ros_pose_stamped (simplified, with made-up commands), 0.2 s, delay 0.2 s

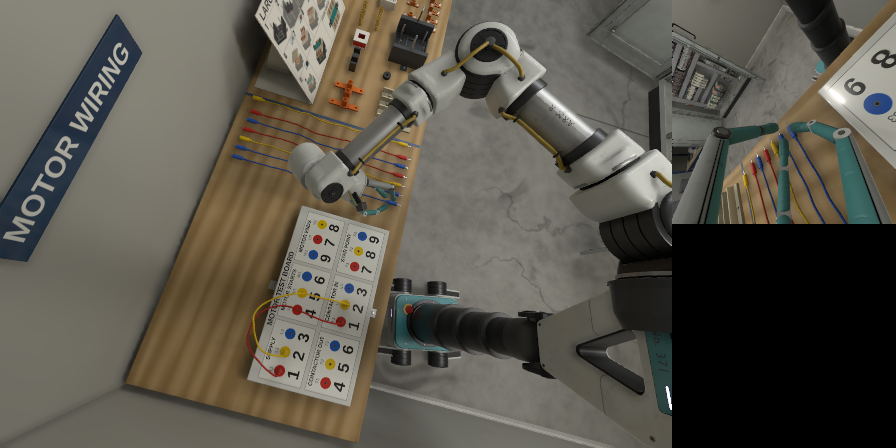R 350 -346 75, -76 -5 -65, 65 4 -76, 20, tips 0 -16 200, 14 8 200, -14 8 199. Base. Camera 565 -60 847, -10 -25 -96, -99 -7 12
pose: {position: {x: 0.3499, y: -0.3457, z: 0.0752}, orientation: {x: -0.621, y: -0.663, z: 0.303, w: 0.286}}
gripper: {position: 0.0201}
thumb: {thumb_x: 0.0000, thumb_y: -0.0163, thumb_z: 0.1997}
index: {index_x: 0.0145, index_y: 0.0085, index_z: 0.2001}
middle: {middle_x: -0.0141, middle_y: 0.0081, middle_z: 0.1994}
base: {forward: 0.0000, left: 0.0000, turn_left: 0.000}

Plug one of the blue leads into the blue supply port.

pose: {position: {x: 0.3465, y: -0.3528, z: 0.0368}, orientation: {x: -0.626, y: -0.657, z: 0.304, w: 0.291}}
gripper: {position: 0.0199}
index: {index_x: 0.0143, index_y: 0.0083, index_z: 0.2000}
middle: {middle_x: -0.0139, middle_y: 0.0083, middle_z: 0.1996}
base: {forward: -0.0001, left: 0.0001, turn_left: 0.000}
